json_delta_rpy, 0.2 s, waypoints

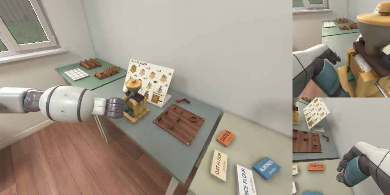R 667 -386 314, 2 -2 -100, 87 50 0, 4, tips 21 46 153, 30 70 154, 6 71 155. L 654 361 70, 47 -14 -87, -33 -94 -2, 119, tips 22 13 152, 30 -129 154, 6 -130 155. Base. Head 22 37. Camera 218 33 572, 74 30 -60, 37 -93 0

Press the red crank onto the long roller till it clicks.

{"right": {"position": {"x": 0.0, "y": -0.1, "z": 0.2}, "grip": 0.04, "thumb": {"thumb_x": -0.2, "thumb_y": -0.8, "thumb_z": 0.2}, "index": {"index_x": 0.0, "index_y": -0.8, "index_z": 0.0}, "middle": {"middle_x": 0.0, "middle_y": 0.7, "middle_z": 0.0}}, "left": {"position": {"x": -0.4, "y": -0.8, "z": 6.5}, "rotation": {"roll": -0.1, "pitch": 0.2, "yaw": -1.0}, "grip": 0.93, "thumb": {"thumb_x": 0.0, "thumb_y": -9.5, "thumb_z": 2.0}, "index": {"index_x": 0.0, "index_y": 5.1, "index_z": 1.0}, "middle": {"middle_x": 0.0, "middle_y": 4.0, "middle_z": 0.0}}, "head": {"pan": -0.1, "tilt": 0.0}}
